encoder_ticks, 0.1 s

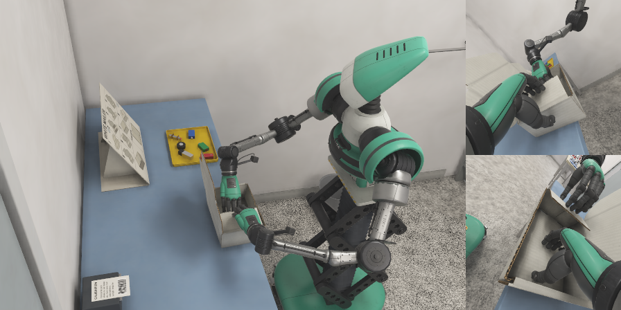R joints 39 23 -39 89 67 -78 -51, 475 -42 867, 2 0 -100, 7 100 0, 65, tips 14 6 124, 21 88 125, 4 85 125, -12 88 122, -27 88 109. L joints 32 43 -32 91 111 -67 -72, 465 114 935, 3 -49 -87, -7 87 -49, 63, tips 15 -8 124, 21 -86 125, 5 -87 125, -12 -88 122, -27 -88 109. Torso joints 302. Base. Camera 815 1210 2150, -20 -76 -62, -97 23 3
2486,2314,1609,3057,2806,1158,1472,65,14,6,124,21,88,125,4,85,125,-12,88,122,-27,88,109,2413,2542,1689,3088,3315,1283,1231,63,15,-8,124,21,-86,125,5,-87,125,-12,-88,122,-27,-88,109,302,0,0,2048

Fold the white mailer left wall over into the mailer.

2480,2312,1607,3045,2807,1164,1462,65,15,8,125,21,87,125,4,86,125,-12,88,122,-28,90,108,2504,2545,1592,3091,3208,1273,1318,56,15,-14,124,21,-82,125,4,-83,125,-12,-82,122,-27,-83,109,302,0,0,2048
